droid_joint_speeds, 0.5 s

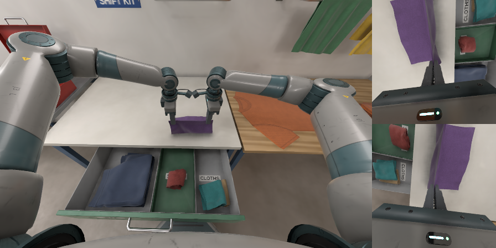R joints 85 31 -90 102 83 -88 -20, 607 -122 280, 3 0 -100, 100 3 3, 3. L joints 102 21 -115 100 96 -68 -13, 602 71 281, 4 0 -100, -100 -3 -4, 3. Torso joints 695. Base. Head 0 49. Camera 135 0 798, 66 0 -75, 0 -100 0

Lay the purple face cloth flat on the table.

[-0.02, -0.16, -0.02, -0.49, 0.17, -0.06, -0.38, 1.00, -0.12, -0.09, 0.03, -0.45, 0.27, -0.12, -0.38, 1.00, -0.003, 0.000, 0.000, 0.000, 0.00, 0.00]
